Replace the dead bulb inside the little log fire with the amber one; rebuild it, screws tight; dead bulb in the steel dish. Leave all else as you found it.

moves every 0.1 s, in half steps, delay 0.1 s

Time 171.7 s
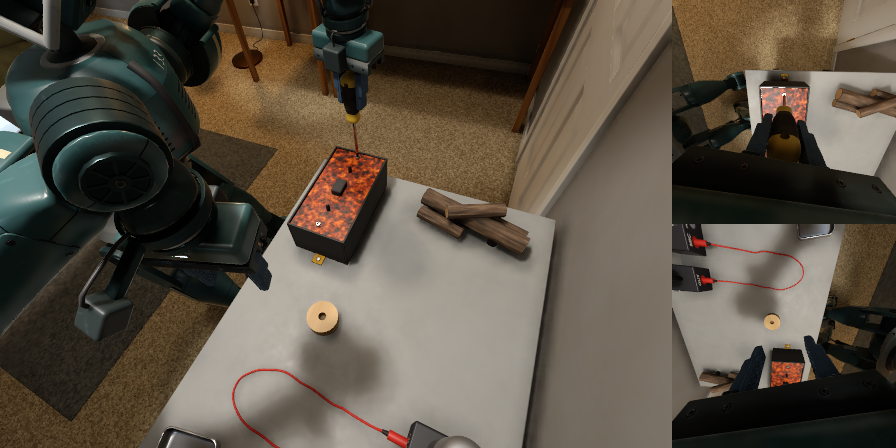C556 R463582290501600506401500513055e404559253 L497595384500600500565500424032e465533452

L498502504499622502500
L498502504499624502500
L499502502499624502500e515526510
L499502502499624502500
L499502502499624502500
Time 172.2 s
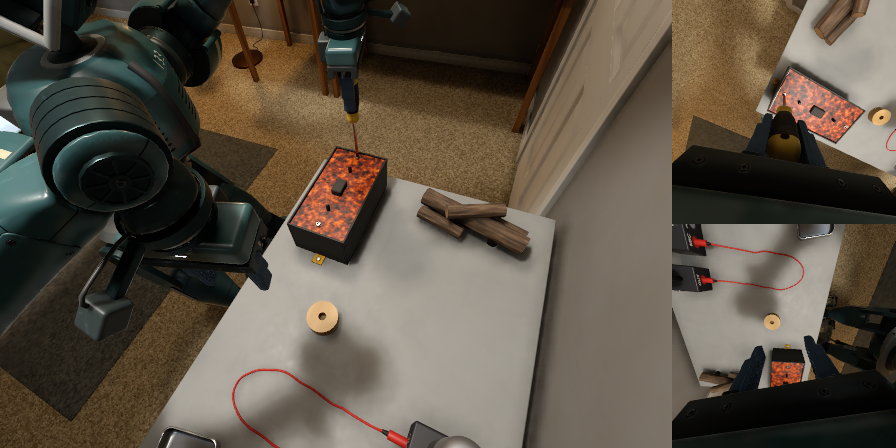C556 R463582290501600506401500513055e404559253 L497595385501600500461500408032e470540455

L501502503499624502500
L501502503499624502500e512524506
L502502501499624502500
L502502501499622502500
L503502499501624503500
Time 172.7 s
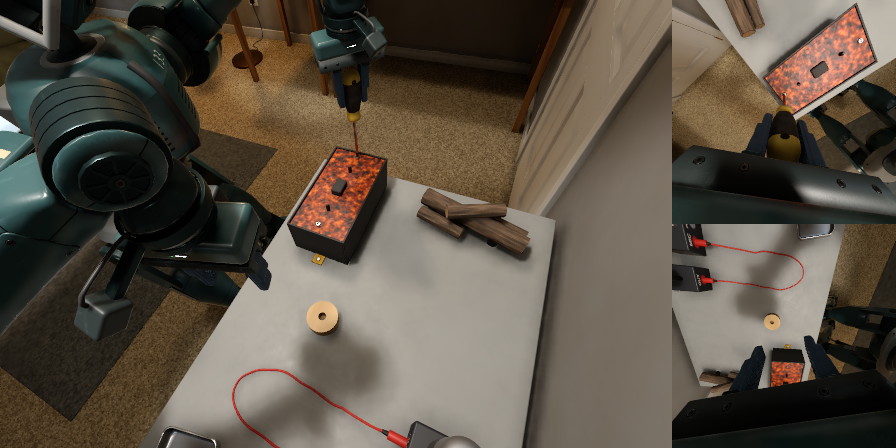C556 R463583290501600506401500513055e404559253 L498595386501600500400501506032e473547457

L503502499499624502500e510520498
L503502499499622502500
L501502498499622502500
L501502498499624502500
L501502498501624503500e507516495
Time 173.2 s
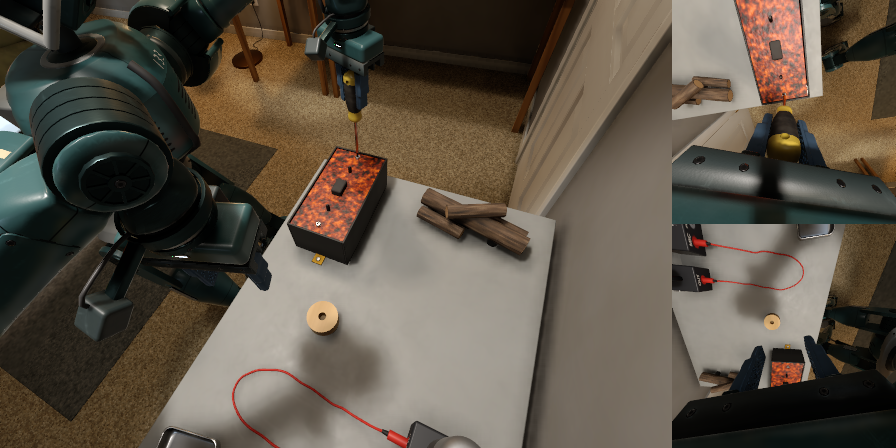C556 R463583290501600506401500513055e404559253 L498595385501600500452501587032e476553456

L499502497501624503500
L499502497501624503500
L499502497499624502500
L499502497499614502500e505514498
L499502497500574500500
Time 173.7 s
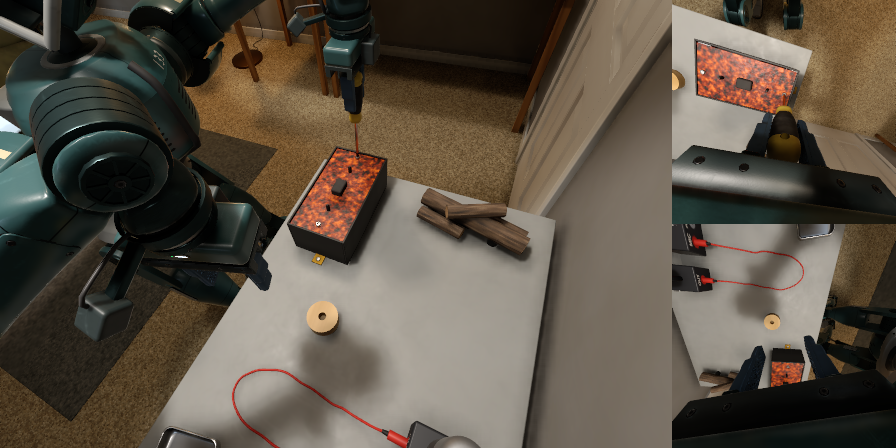C556 R463582290501600506401500512055e404559253 L499595385500600500562500578032e478557455

L498502499
hold
L500502500
L500502500501500503500
L500494500
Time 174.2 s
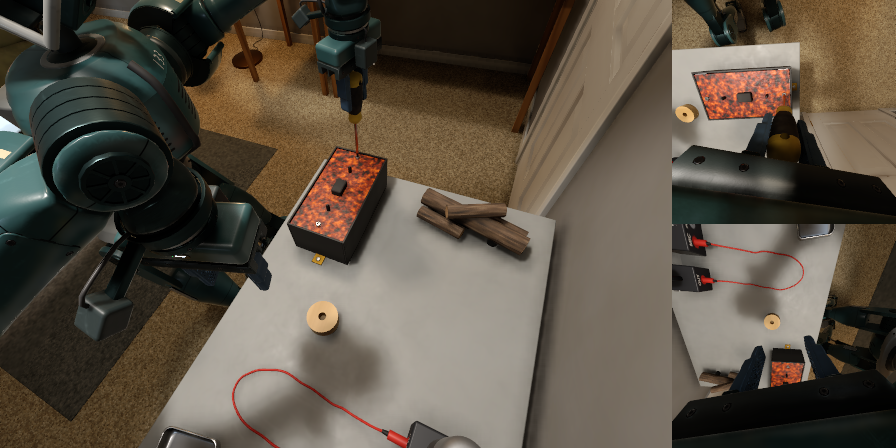C556 R463583290501600506401500513055e404559253 L499595385500600500566500575032e478558455

L500488500500492500500
L499488502500450500500
L499494502500404500500
L501498503500380500500e491480504
L501498503500378500500
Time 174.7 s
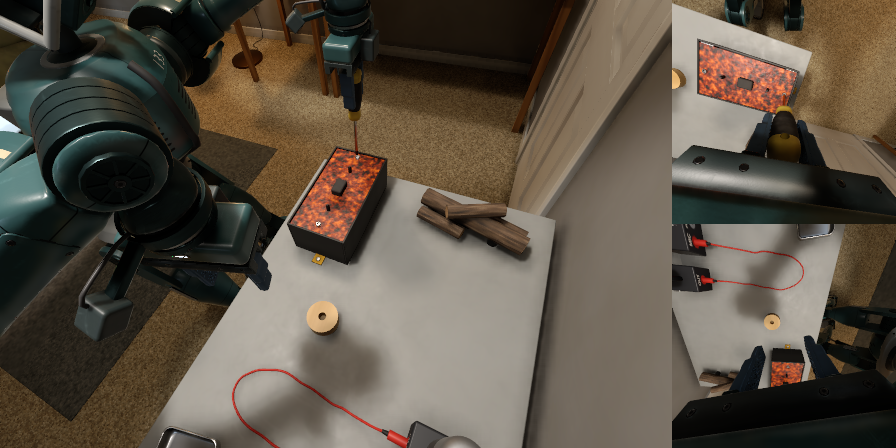C556 R463583290500600506401500513055e404559253 L498594385500600500504500600032e477555455

L501498503500378500500
L499500502501376498500
L498500504501378498500e489476503
L496500503500376500500
L497498501500378500500
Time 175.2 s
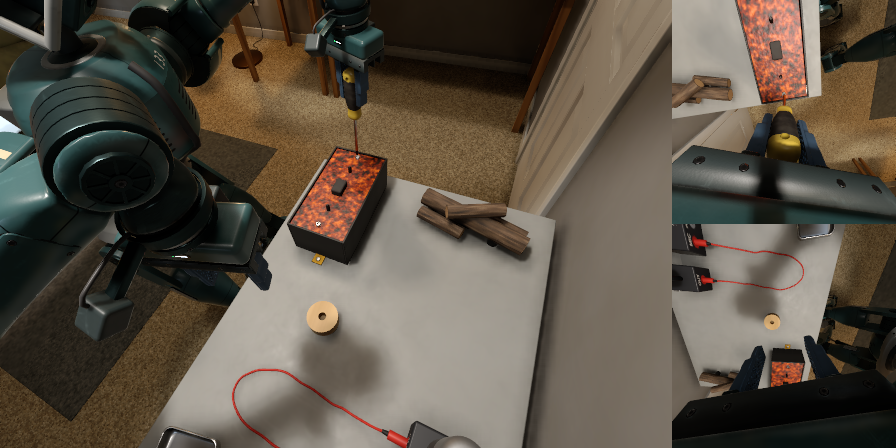C556 R463582290501600506401500513055e404559253 L498594386500600500412500548032e474550456

L497500501500376500500
L498500499501378498500e489474499
L497500501501376498500
L496498498500376500500
L496500498500378500500e487476495
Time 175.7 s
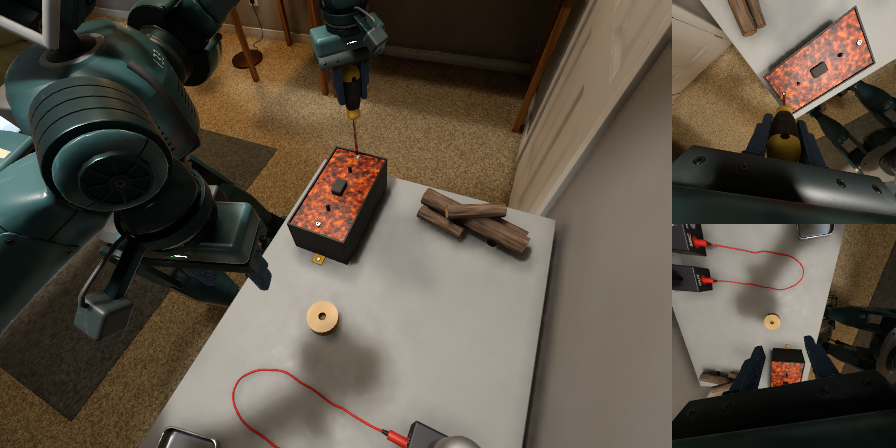C556 R463582290501600506401500513055e404559253 L497594386500600500413500451032e472544456

L499498497500378500500
L499500497500376500500
L499500497500376500500e483470489
L499500497503376499500
L501498498503378499500
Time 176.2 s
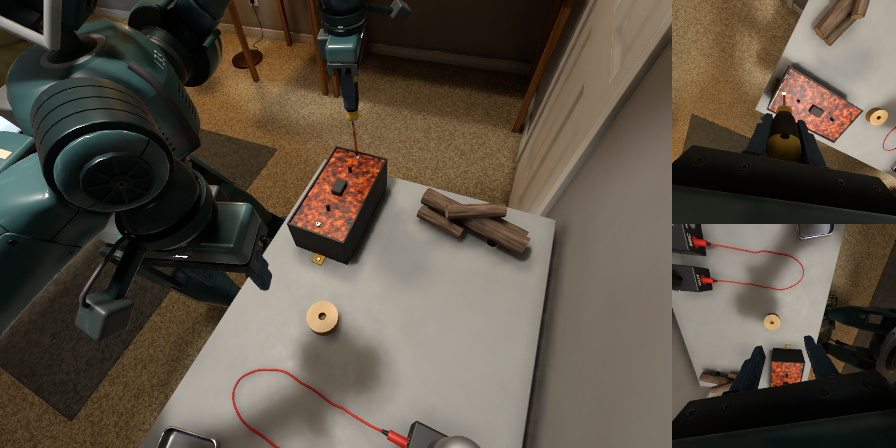C556 R463583290501600506401500513055e404559253 L497594385500600500516500401032e468537454

L501498498500376500500
L504498497500376500500
L501500498500386500500e481470484
L501508498501426498500
L500512500501480498500
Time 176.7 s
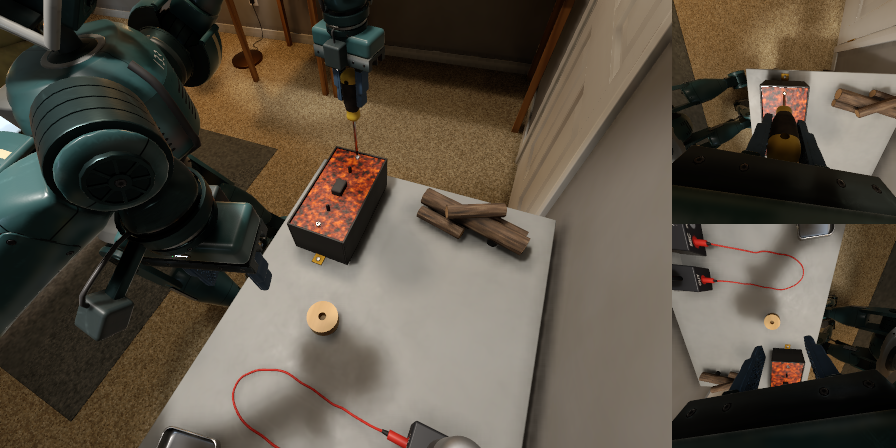C556 R463582290501600506401500513055e404559253 L497595384500600500587500450032e463530451

L499510502500546500500
L499504502499596502500
L498502504499618502500
L498502504499622502500
L498502504499622502500e514526512
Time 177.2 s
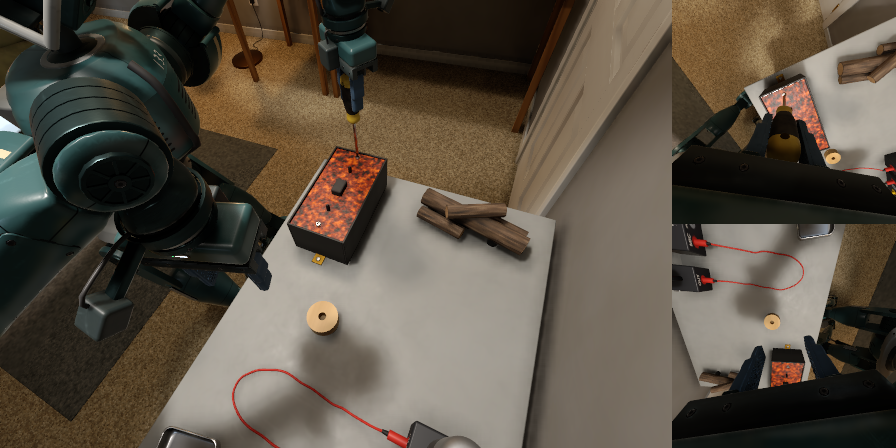C556 R463583290501600506401500513055e404559253 L497595385500600500516500401032e468536454

L499502502499624502500
L499502502499624502500
L499502502499624502500
L501502503499622502500e512524506
L501502503499624502500
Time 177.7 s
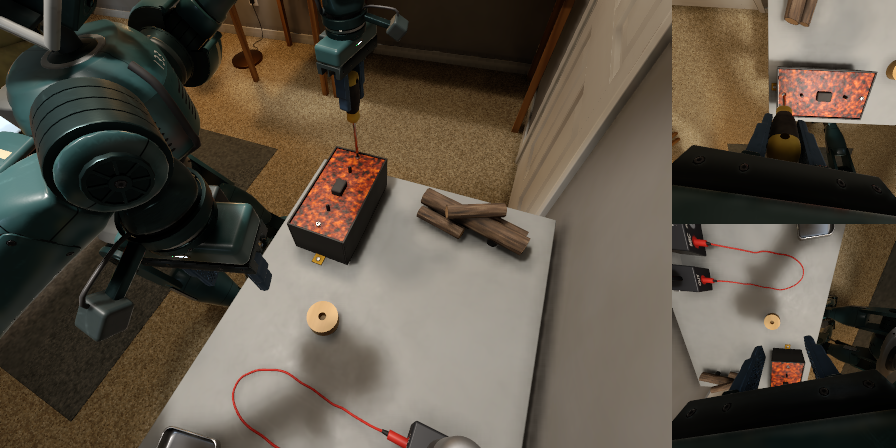C556 R463582290501600506401500513055e404559253 L497595385501600500425501434032e471543456

L502502501499624502500
L502502501499624502500
L502502501501624503500e511522501
L503502499501624503500
L501502498501622503500
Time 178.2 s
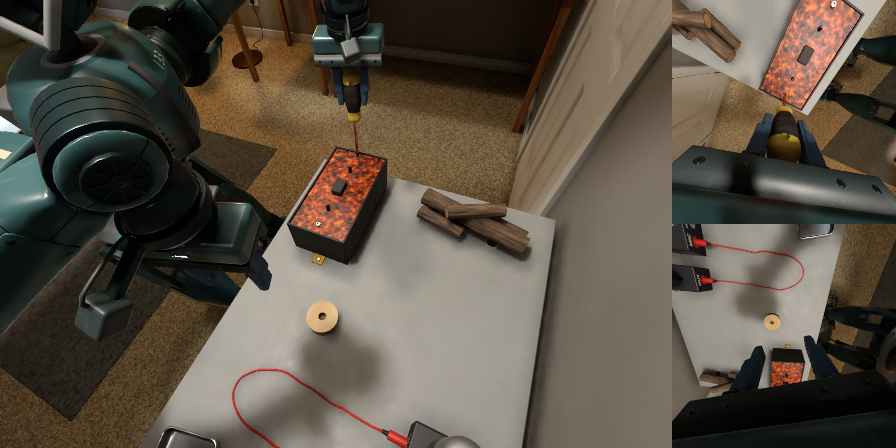C556 R463582290501600506401500513055e404559253 L498595386500600500413500549032e474549456

L501502498499624502500e510520498
L501502498499624502500
L501502498501622503500
L499502497501622503500e507516495
L499502497499624502500
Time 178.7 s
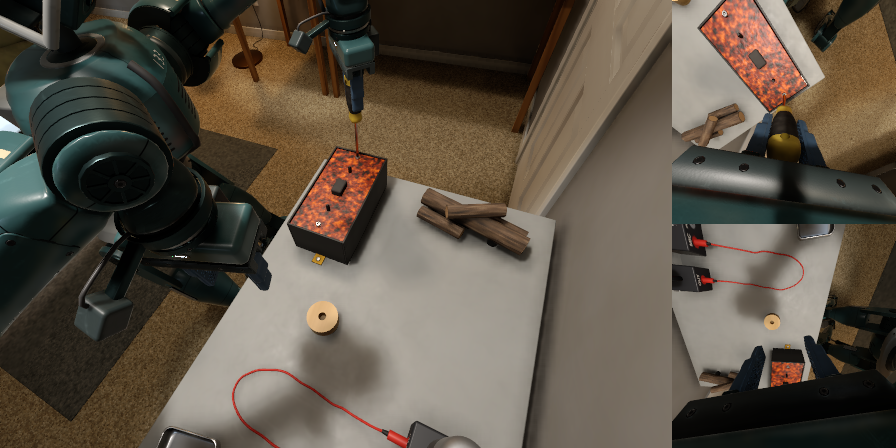C556 R463583290501600506401500513055e404559253 L499595385500600500505500600032e477554456

L499502497499624502500
L499502497501616503500
L499502497502574501500
L498502499500528500500
hold
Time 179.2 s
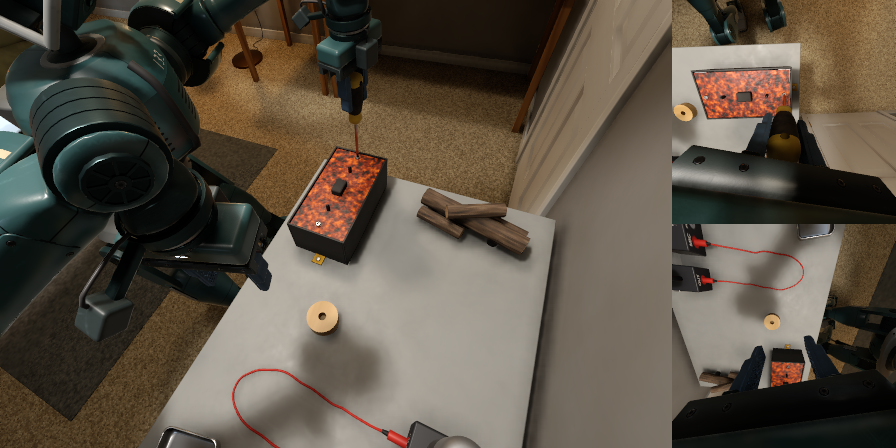C556 R463582290501600506401500513055e404559253 L498595385500600500566500575032e478558455

hold
L500494500
L500488500499492502500
L500488500500450500500e494482499
L501494503501404498500e492478503
L501498503500380500500
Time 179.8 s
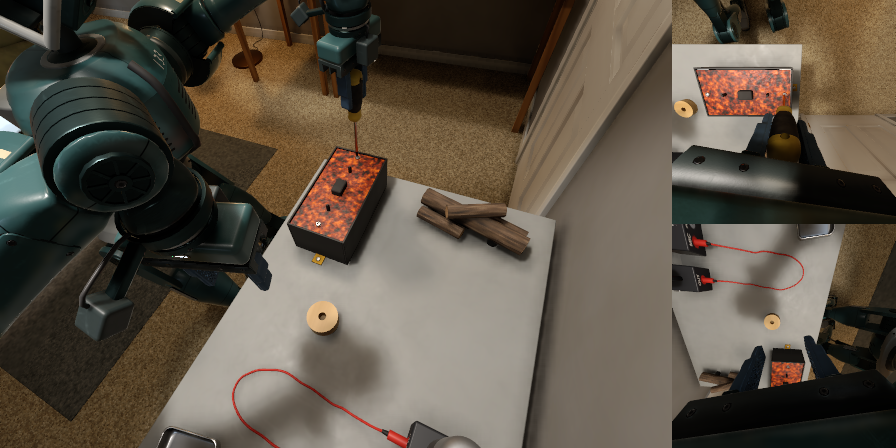C556 R463583290501600506401500513055e404559253 L498594385500600500536500593032e477555455

L501500503500378500500
L501500503500378500500e491478504
L499498502500376500500
L498498504501376498500
L496500503500376500500
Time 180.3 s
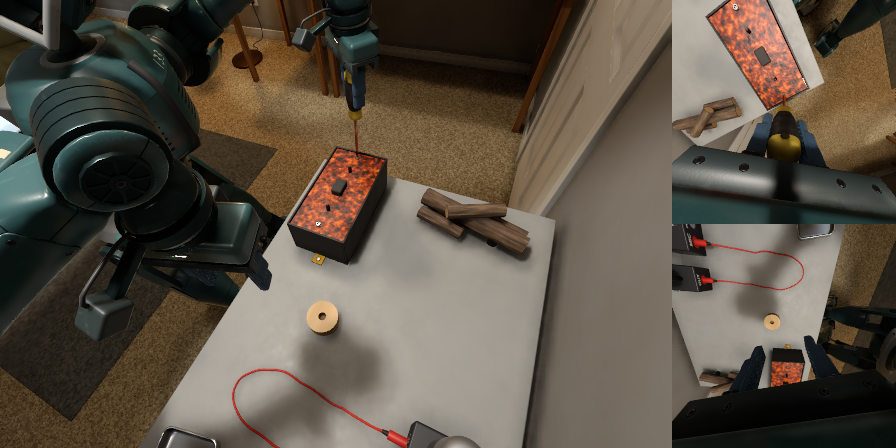C556 R463582290501600506401500513055e404559253 L498594385500600500441500581032e475551456

L497500501500378500500e488478501
L497500501500378500500
L497498501501376498500
L496498498501376498500e488474498
L498500499502376501500
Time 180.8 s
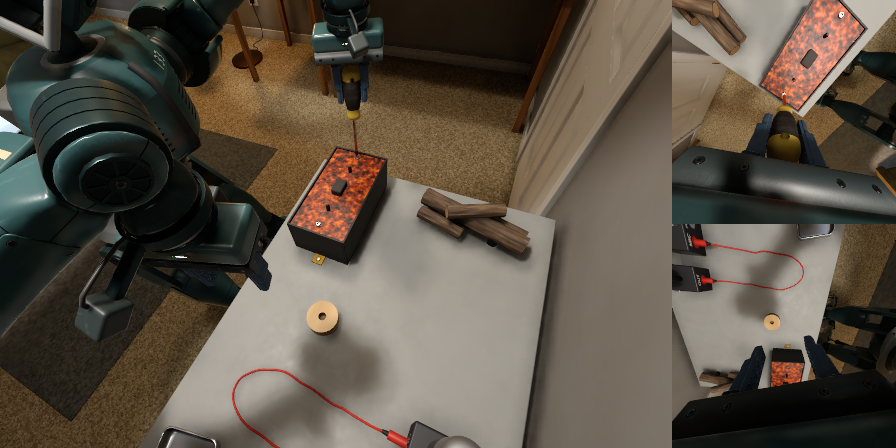C556 R463582290500600506401500513055e404559253 L498594386500600500402500482032e472545456

L498500499500378500500
L498500499500376500500e485472494
L497498496501378498500
L499498497501376498500
L501500498500376500500
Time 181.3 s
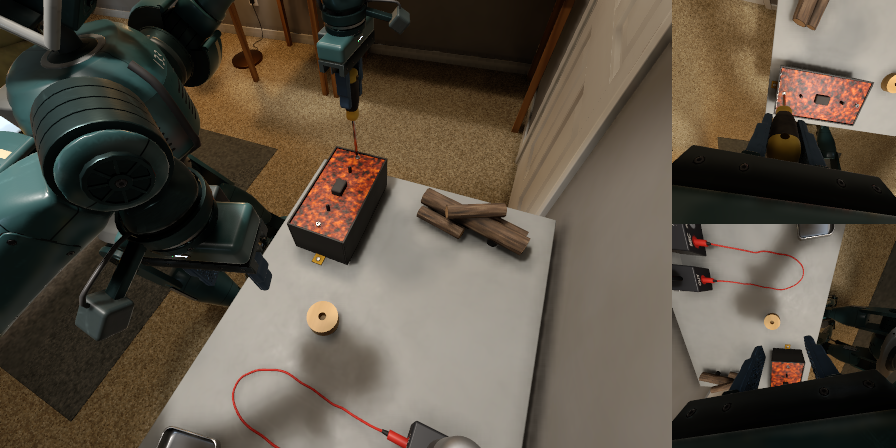C556 R463583290501600506401500513055e404559253 L497594385501600500483500402032e468538454

L501500498500376500500e482470486
L501500498502376501500
L502498496501376498500
L502500496501384498500
L500506500500426500500
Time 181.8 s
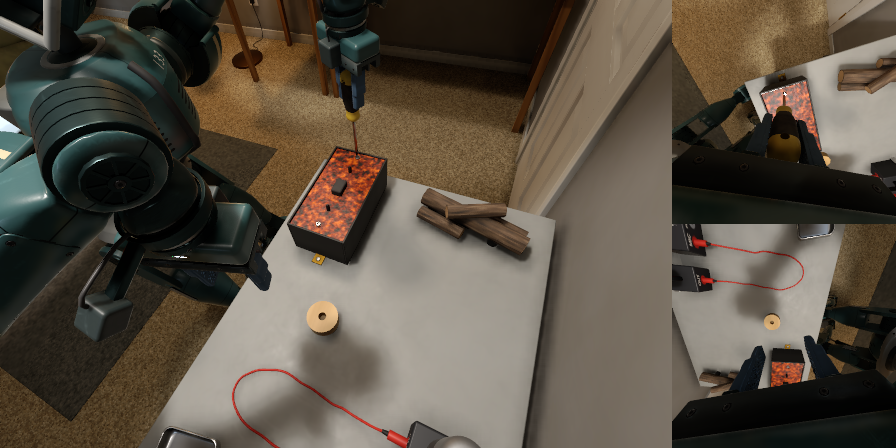C556 R463583290500600506401500513055e404559253 L498594384501600500574500433032e464531451

L500512500500480500500
L499510502500546500500
L497504501499594502500e515520510
L499502502499618502500
L498502504499624502500
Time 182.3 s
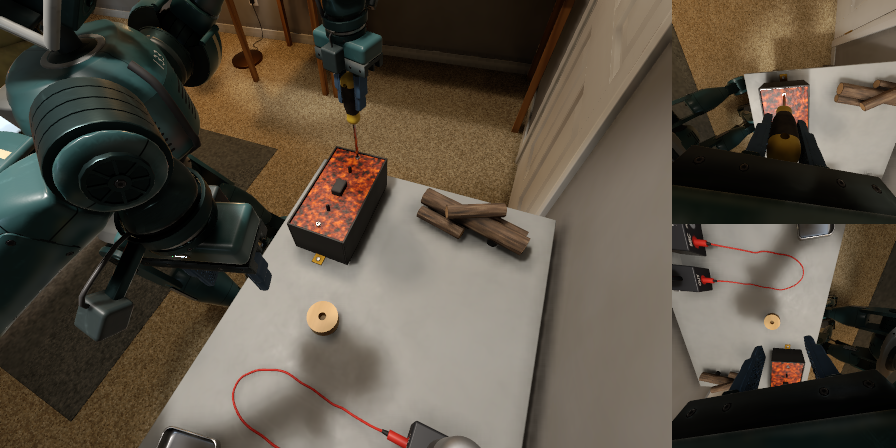C556 R463582290501600506401500513055e404559253 L497595385500600500557500418032e466534452

L498502504499624502500
L498502504499622502500
L499502502499622502500e514526507
L501502503499624502500
L501502503499624502500
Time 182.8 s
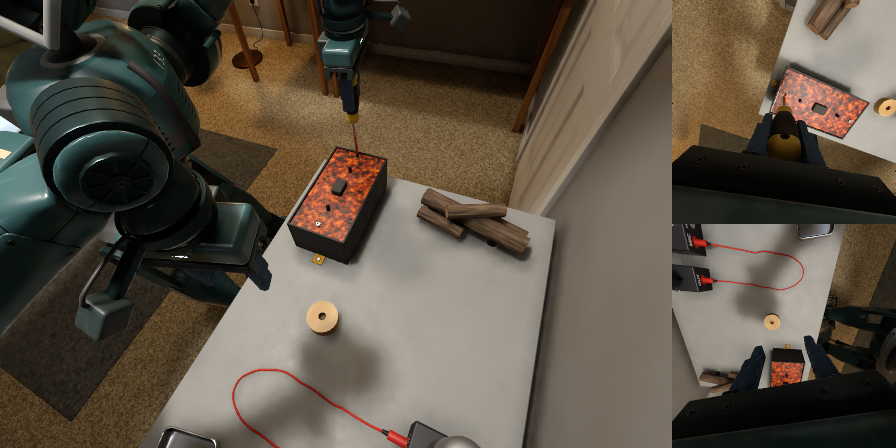C556 R463583290501600506401500513055e404559253 L497595385501600500451500413032e470542455

L501502503499624502500
L502502501499624502500e512522504
L502502501501624503500
L503502499501624503500
L502502501499622502500
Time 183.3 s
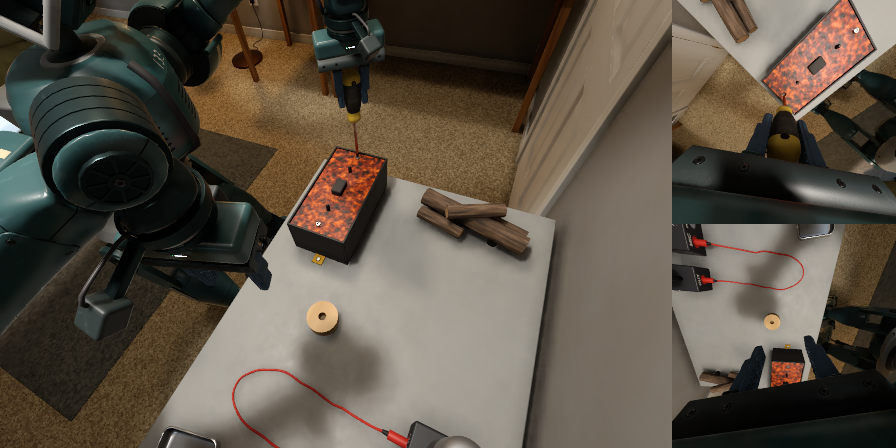C556 R463583290501600506401500513055e404559253 L498595386500600500402500517032e474548456

L500502500499624502500e509520500
L501502498499622502500
L502502496501622503500
L501502498501624503500e509520496
L499502497499624502500
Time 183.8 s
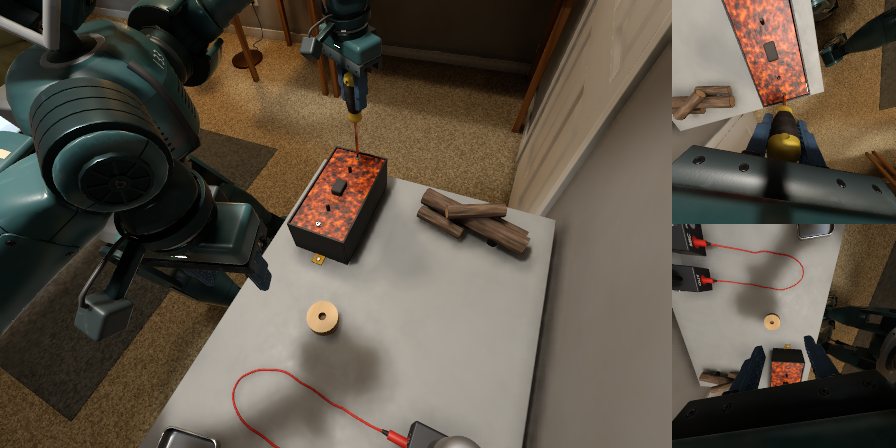C556 R463583290501600506401500513055e404559253 L499596385500600500473500596032e476554456

L499502497499622502500
L499502497501624503500e506516497
L499502497501614503500
L498502499500574500500
L498502499500528500500
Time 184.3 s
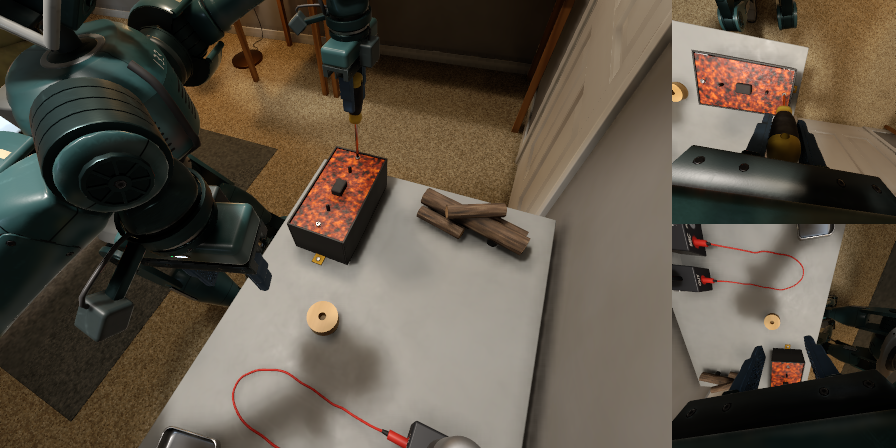C556 R463582290501600506401500513055e404559253 L499596385500600500562500579032e478557455

hold
hold
L500494500
L500488500499492502500
L500488500500450500500
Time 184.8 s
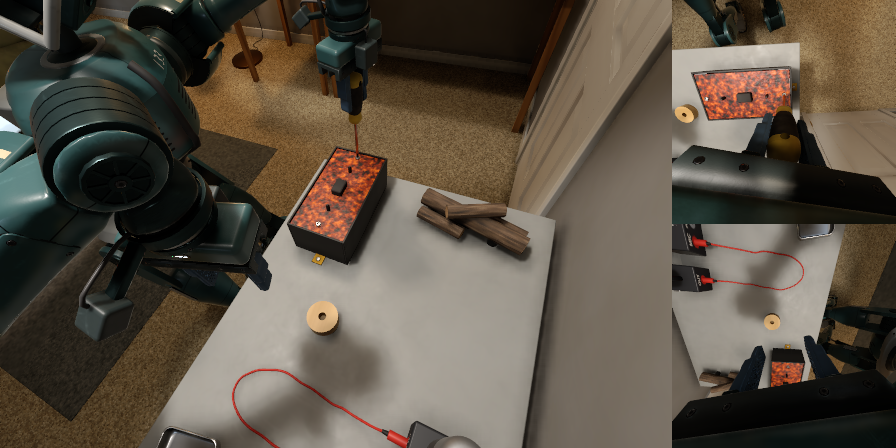C556 R463583290501600506401500513055e404559253 L498594385500600500562500579032e478557455

L501494503501404498500e492480503
L501498503500382500500
L501498503500378500500
L499500502500378500500e491480504
L499500502500378500500
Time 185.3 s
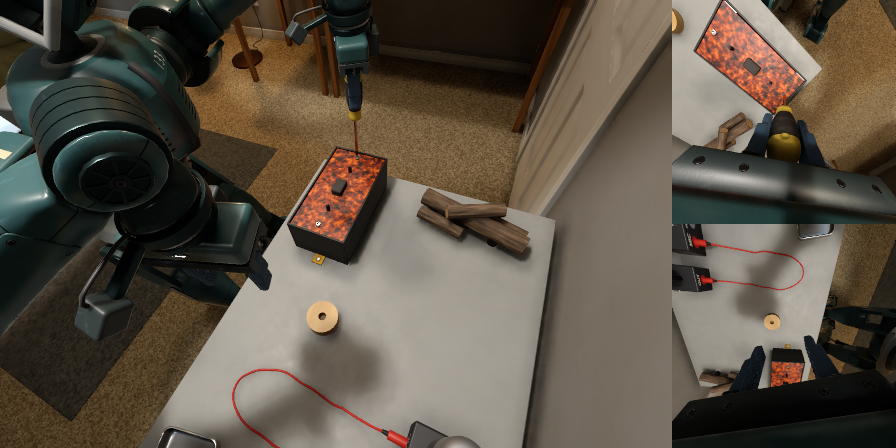C556 R463582290500600506401500513055e404559253 L498594385500600500472500596032e476553455

L498500504500376500500
L498500504501376498500
L497500501501376498500e488474501
L497498501500378500500
L497498501500376500500
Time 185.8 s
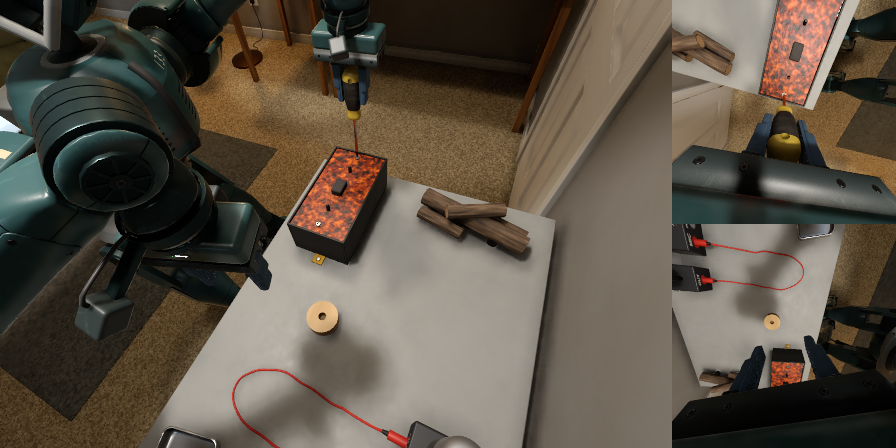C556 R463582290501600506401500513055e404559253 L498594386500600500400500505032e473547456

L497500501500374500500e488476498
L498500499501378498500
L497498496500378500500
L497500496500378500500e486472493
L498500499502378501500
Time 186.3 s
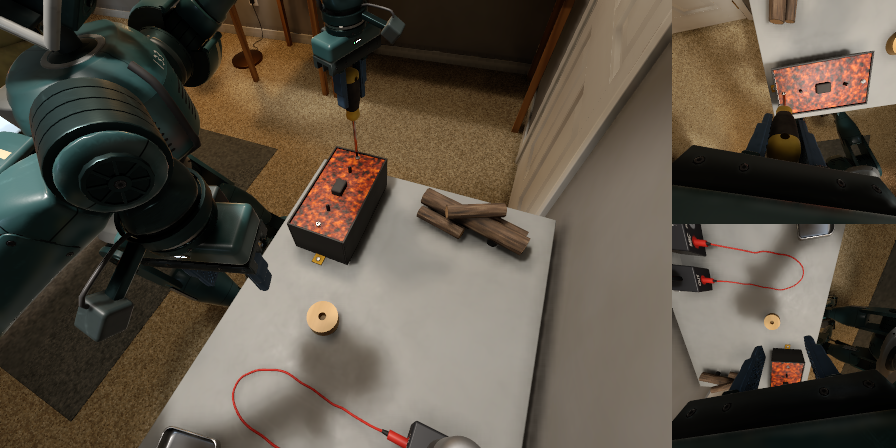C556 R463582290500600506401500513055e404559253 L497594385500600500442500418032e470541455

L499498497503378499500
L501498498501376498500
L501500498501376498500e481470488
L501500498500378500500
L502498496500378500500
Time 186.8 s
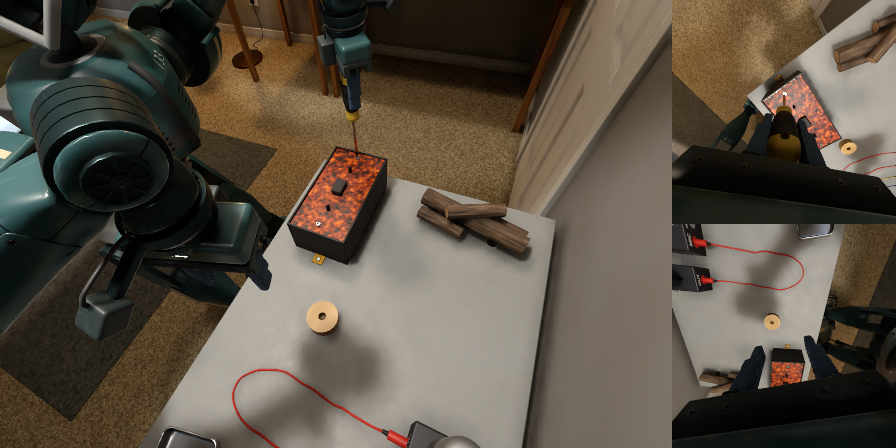C556 R463583290501600506401500513055e404559253 L497594385500600500558500418032e465533452

L501500498500386500500
L500508500500426500500
L500512500500480500500
L500510500500546500500e507508504
L497504501500594500500e513520509
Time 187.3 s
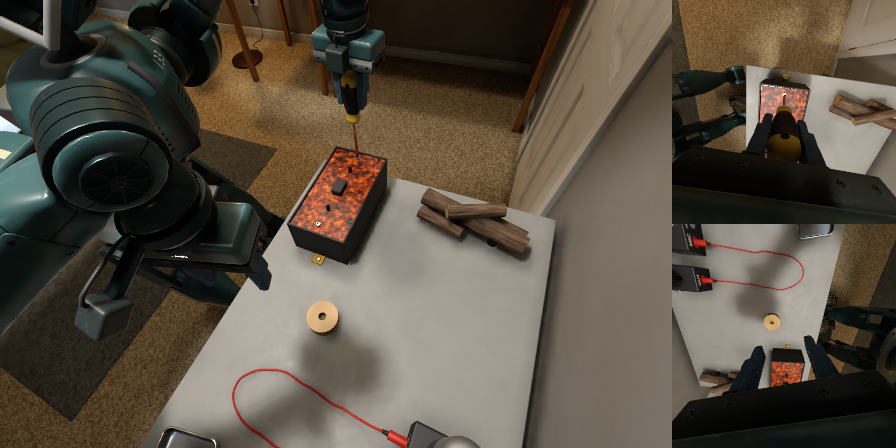C556 R463582290501600506401500513055e404559253 L497596384500600500573500431032e464531451

L499502502499618502500
L498502504499622502500
L498502504499622502500
L498502504499624502500e516526513
L501502503499624502500
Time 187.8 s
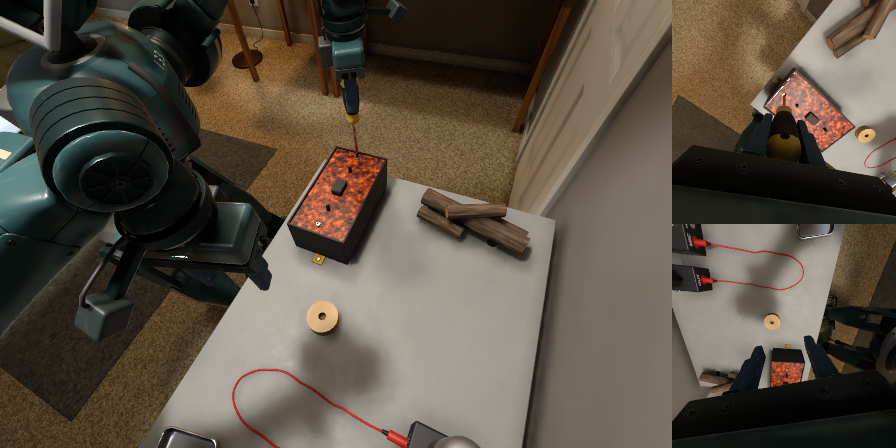C556 R463582290501600506401500512055e404559253 L497596385501600500471500404032e469539454

L501502503499624502500
L501502503499624502500
L501502503499624502500e511522506
L502502501499624502500
L502502501499622502500
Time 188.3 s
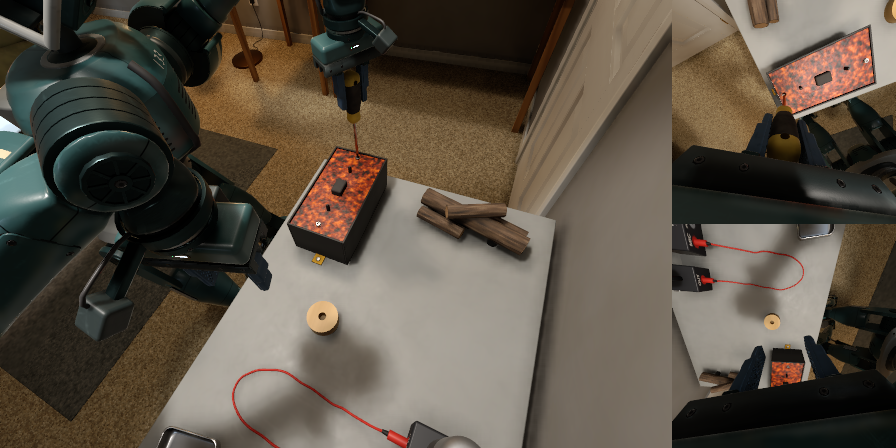C556 R463583290501600506401500513055e404559253 L498596386501600500404501473032e472545456

L503502499499624502500
L503502499499624502500e512522499
L501502498499624502500
L501502498499624502500
L501502498499622502500
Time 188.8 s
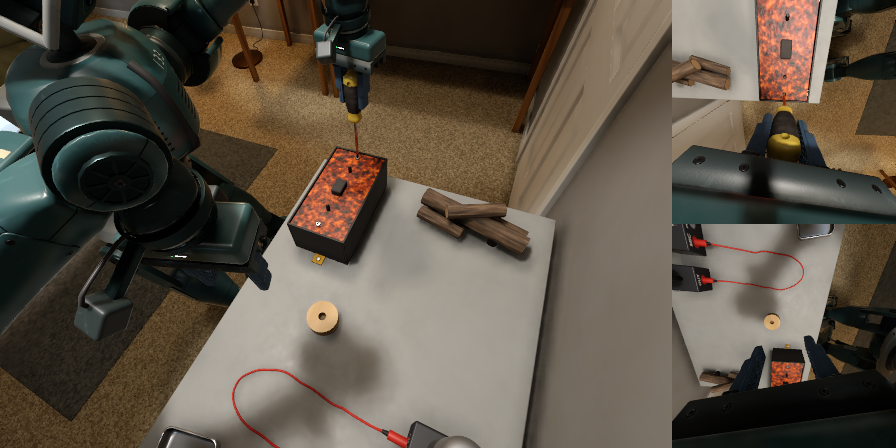C556 R463582290501600506401500513055e404559253 L498596386501600500434501575032e475551456

L501502498501624503500e507516495
L499502497501624503500
L499502497501624503500
L499502497499622502500
L497502496499614502500e506514497
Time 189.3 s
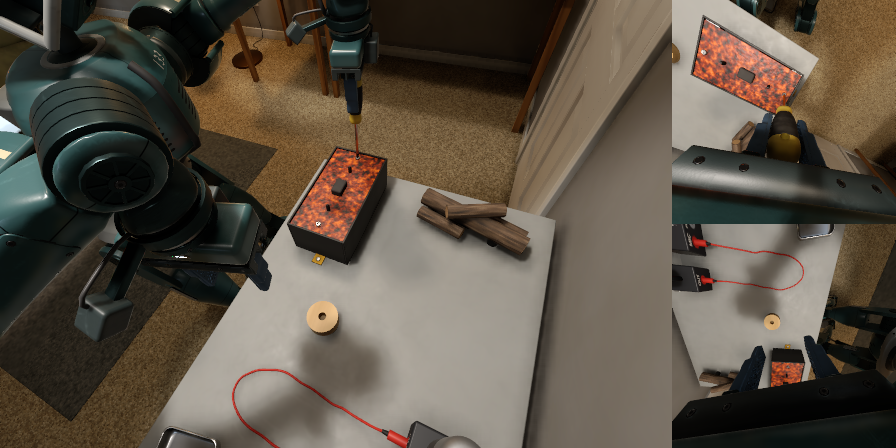C556 R463583290501600506401500513055e404559253 L499596385500600500538500592032e477556455

L498502499500574500500
L498502499
hold
L500502500501500503500
hold
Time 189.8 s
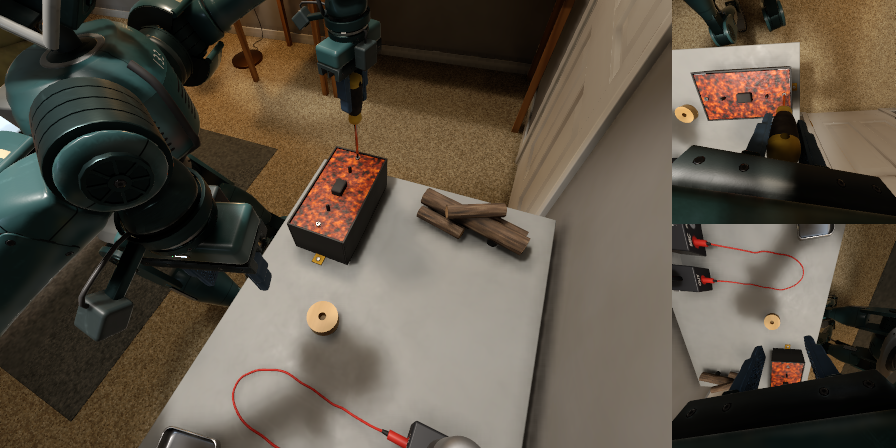C556 R463583290501600506401500513055e404559253 L498596385500600500566500575032e478557455

hold
L498494499
L499488502500490500500
L499488502500450500500
L501494503500404500500
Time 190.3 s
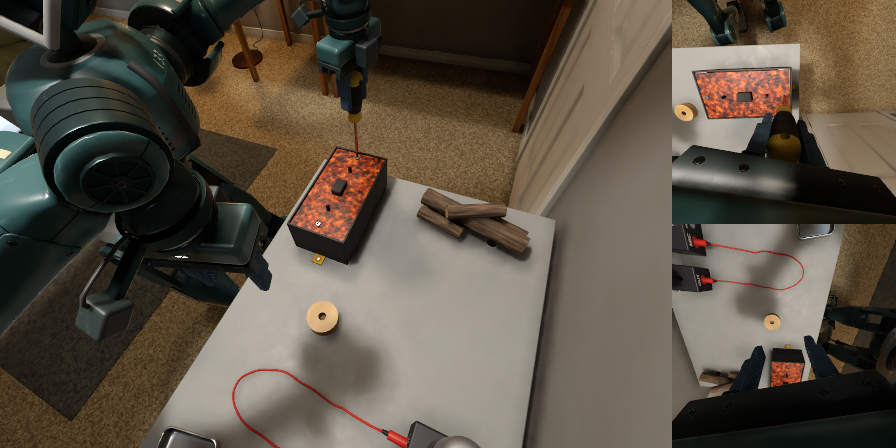C556 R463583290501600506401500513055e404559253 L498594385500600500555500583032e477556455

L502498501500380500500e492480503
L501500503500376500500
L499498502500376500500
L498500504501378498500e491480504
L499500502501376498500
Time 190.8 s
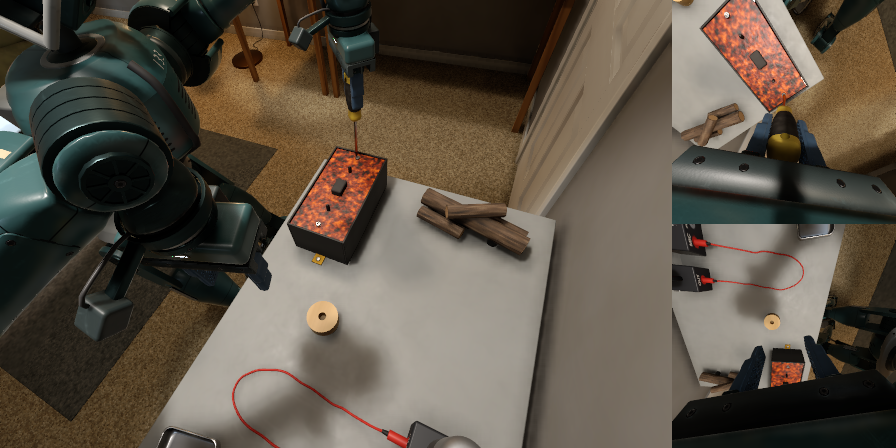C556 R463582290501600506401500513055e404559253 L498594385500600500451500587032e475551456

L497500501500376500500
L497500501500376500500e488476501
L497498501500378500500
L497498501501376498500
L497500501501376498500
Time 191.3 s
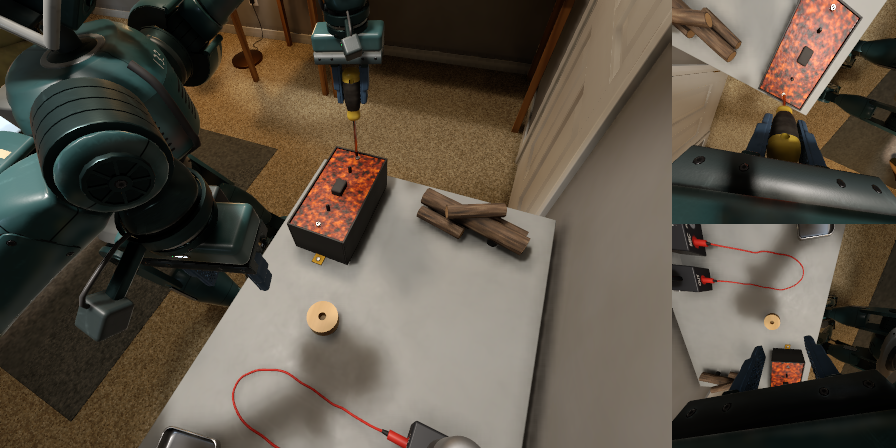C556 R463583290501600506401500513055e404559253 L498594386500600500400500493032e473546456

L498500499500378500500e487472495
L498500499500376500500
L499498497500378500500
L499500497500378500500
L499498497502378501500e483470489
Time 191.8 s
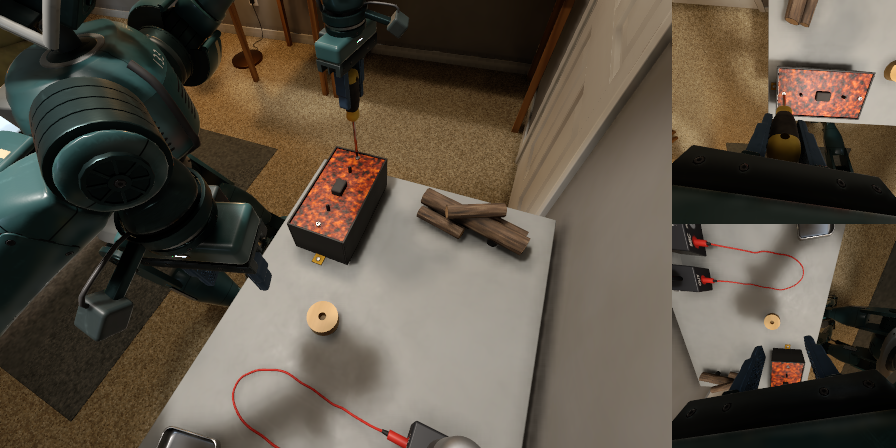C556 R463583290501600506401500513055e404559253 L497594385500600499462499408032e469539455

L499500497503376499500
L501498498501376498500
L501500498501376498500
L503498499500376500500e477468484
L501500498500386500500
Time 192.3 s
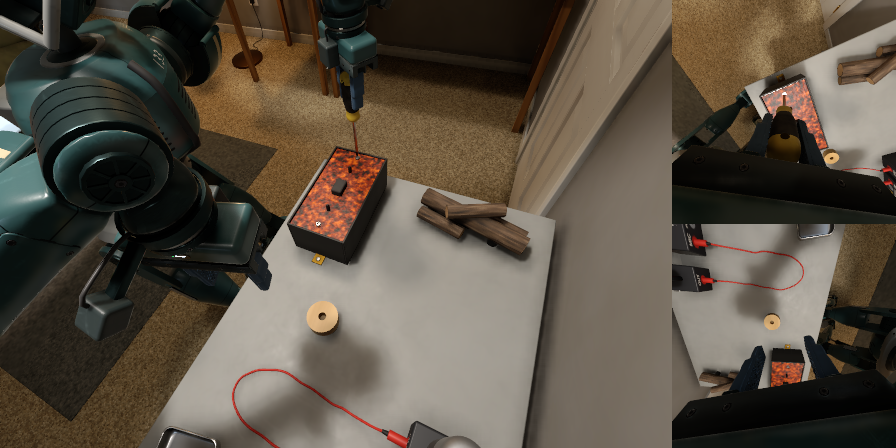C556 R463583290500600506401500513055e404559253 L498594385500600500574500433032e464531451

L501506498500428500500
L500512500500478500500
L500510500500534500500
L499504502500574500500
L499502502500592500500
